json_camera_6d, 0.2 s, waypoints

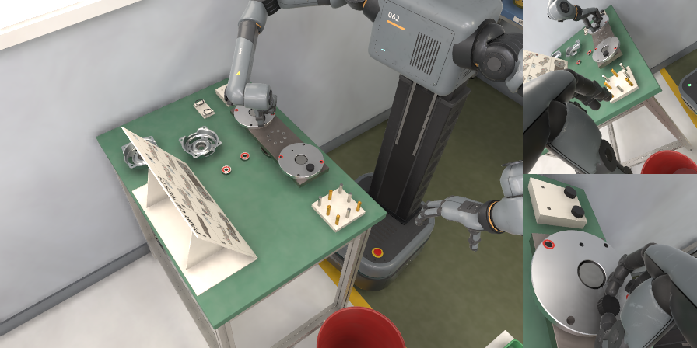R 6 -186 1507, 3 62 78, 22 -77 60, 10, tips 17 27 108, 25 62 109, 6 45 63, -14 43 56. L 428 125 1015, 3 62 78, 68 56 -47, 96, tips 17 13 122, 29 -106 123, 6 -107 125, -18 -107 121. Base. Camera 1124, -3 -62 -78
{"right": {"position": [0.006, -0.186, 1.507], "rotation": [-0.975, -0.154, 0.163, 0.222, -0.769, 0.599], "gripper": 0.010, "thumb": [0.017, 0.027, 0.108], "index": [0.025, 0.062, 0.109], "middle": [0.006, 0.045, 0.063], "ring": [-0.014, 0.043, 0.056]}, "left": {"position": [0.428, 0.125, 1.015], "rotation": [0.735, -0.542, 0.408, 0.678, 0.564, -0.471], "gripper": 0.096, "thumb": [0.017, 0.013, 0.122], "index": [0.029, -0.106, 0.123], "middle": [0.006, -0.107, 0.125], "ring": [-0.018, -0.107, 0.121]}, "base": [0.000, 0.000, 0.000]}

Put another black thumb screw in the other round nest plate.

{"right": {"position": [0.006, -0.184, 1.507], "rotation": [-0.755, -0.493, 0.432, 0.655, -0.600, 0.460], "gripper": 0.000, "thumb": [0.018, 0.034, 0.105], "index": [0.024, 0.054, 0.105], "middle": [0.006, 0.044, 0.064], "ring": [-0.013, 0.042, 0.057]}, "left": {"position": [0.428, 0.125, 1.015], "rotation": [0.735, -0.543, 0.408, 0.678, 0.564, -0.471], "gripper": 0.096, "thumb": [0.017, 0.013, 0.122], "index": [0.029, -0.106, 0.123], "middle": [0.006, -0.107, 0.125], "ring": [-0.018, -0.107, 0.121]}, "base": [0.000, 0.000, 0.000]}
